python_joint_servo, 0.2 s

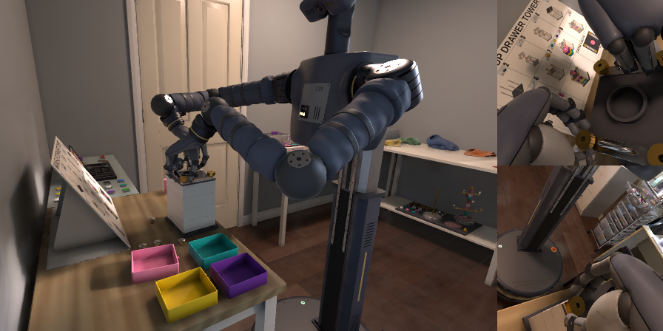R joints 74 52 -80 97 117 -93 -97, 427 -219 191, 0 1 -100, -78 63 1, 23, tips 15 28 124, 24 66 126, 6 66 125, -10 40 64, -21 39 58. L joints 58 13 -67 103 38 -81 38, 493 -86 191, 0 0 -100, -78 63 0, 23, tips 15 -28 124, 24 -66 125, 6 -67 125, -9 -40 65, -21 -39 58. Torso joints 757. Base. Camera 649 680 437, -41 -87 -26, -91 42 3
right.servo_j([1.290, 0.912, -1.402, 1.687, 2.041, -1.617, -1.698])
right.gripper.move(0.023)
right.move_thumb(0.015, 0.028, 0.124)
right.move_index(0.024, 0.066, 0.126)
right.move_middle(0.006, 0.066, 0.125)
right.move_ring(-0.010, 0.040, 0.064)
right.move_little(-0.021, 0.039, 0.058)
left.servo_j([1.008, 0.218, -1.169, 1.806, 0.666, -1.409, 0.664])
left.gripper.move(0.023)
left.move_thumb(0.015, -0.028, 0.124)
left.move_index(0.024, -0.066, 0.125)
left.move_middle(0.006, -0.067, 0.125)
left.move_ring(-0.009, -0.040, 0.065)
left.move_little(-0.021, -0.039, 0.058)
torso.move(0.757)
base.move(0.000, 0.000, 0.000)

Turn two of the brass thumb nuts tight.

right.servo_j([1.319, 0.812, -1.430, 1.644, 1.994, -1.794, -1.931])
right.gripper.move(0.004)
right.move_thumb(0.016, 0.039, 0.121)
right.move_index(0.023, 0.061, 0.123)
right.move_middle(0.006, 0.062, 0.123)
right.move_ring(-0.010, 0.041, 0.062)
right.move_little(-0.021, 0.040, 0.056)
left.servo_j([0.985, 0.130, -1.189, 1.815, 0.452, -1.631, 1.007])
left.gripper.move(0.006)
left.move_thumb(0.016, -0.038, 0.122)
left.move_index(0.023, -0.062, 0.124)
left.move_middle(0.006, -0.063, 0.124)
left.move_ring(-0.009, -0.041, 0.063)
left.move_little(-0.021, -0.040, 0.056)
